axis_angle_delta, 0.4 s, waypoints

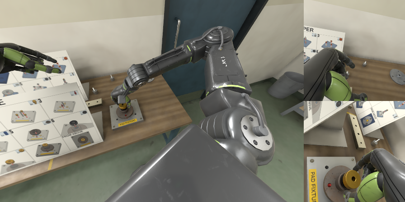R 424 -131 999, -1 -1 -100, 84 55 -2, 29, tips 15 16 124, 15 77 125, 7 44 68, -10 41 59, -22 40 54. L 523 14 1236, 0 -73 -69, -100 -1 0, 40, tips 15 -9 124, 15 -85 125, 6 -43 74, -10 -40 66, -22 -39 59. Base. Head -39 51. Camera 83 -49 1421, 49 -39 -78, -63 -78 0

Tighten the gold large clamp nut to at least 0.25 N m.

right position: 0.1 0.0 0.0; rotation: 0.03 0.00 1.00 30.3; gripper: 3.0; thumb: 0.0 0.0 0.0; index: 0.0 0.0 0.0; middle: -0.1 0.0 0.6; ring: 0.0 -0.1 0.6; little: 0.0 0.0 0.4
left position: 0.0 0.0 0.0; thumb: 0.0 -0.1 0.0; middle: 0.0 -0.1 -0.1; ring: 0.0 0.0 0.0; little: 0.1 0.0 -0.1
base: 0.0 0.0 0.0
head: 0.1 0.0
